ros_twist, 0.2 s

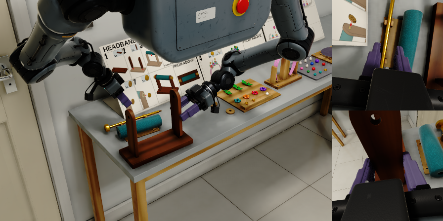R 273 -143 116, 2 94 -33, 100 -2 -1, 51. L 455 -28 117, -5 -50 -86, -99 10 0, 26. Base. Camera -713 546 909, 70 -45 -55, -56 -83 -3

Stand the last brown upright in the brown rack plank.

right_twist: {linear: {x: -0.004, y: -0.010, z: -0.020}, angular: {x: 0.11, y: -0.04, z: 0.00}}
right_gripper: {position: 0.042}
left_twist: {linear: {x: 0.000, y: 0.000, z: 0.000}, angular: {x: 0.00, y: 0.00, z: 0.00}}
left_gripper: {position: 0.026}
cmd_vel: {linear: {x: 0.000, y: 0.000}, angular: {z: 0.00}}
